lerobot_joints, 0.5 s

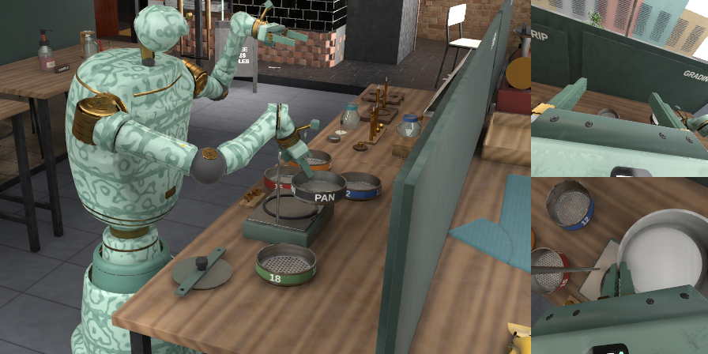R joints 84 -3 -74 82 80 -94 -116, 541 148 164, 36 35 -86, 69 -72 -1, 4. L joints -14 62 87 134 -120 86 -5, 377 470 481, 99 -3 -16, -2 -100 5, 110. Torso joints 253. Base. Camera 1080 -1500 888, -35 85 -39, 92 39 2
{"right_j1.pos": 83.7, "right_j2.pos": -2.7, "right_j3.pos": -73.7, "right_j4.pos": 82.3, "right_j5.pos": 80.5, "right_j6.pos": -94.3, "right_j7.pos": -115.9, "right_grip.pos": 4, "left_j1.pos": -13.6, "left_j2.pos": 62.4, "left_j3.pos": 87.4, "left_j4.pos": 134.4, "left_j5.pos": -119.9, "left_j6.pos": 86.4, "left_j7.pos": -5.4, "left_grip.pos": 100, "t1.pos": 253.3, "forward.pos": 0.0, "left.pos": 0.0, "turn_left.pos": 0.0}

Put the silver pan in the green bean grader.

{"right_j1.pos": 79.1, "right_j2.pos": -0.9, "right_j3.pos": -80.3, "right_j4.pos": 98.0, "right_j5.pos": 76.9, "right_j6.pos": -96.7, "right_j7.pos": -105.7, "right_grip.pos": 0, "left_j1.pos": -13.6, "left_j2.pos": 62.4, "left_j3.pos": 87.4, "left_j4.pos": 134.4, "left_j5.pos": -119.9, "left_j6.pos": 86.4, "left_j7.pos": -5.4, "left_grip.pos": 100, "t1.pos": 253.4, "forward.pos": 0.0, "left.pos": 0.1, "turn_left.pos": 0.0}
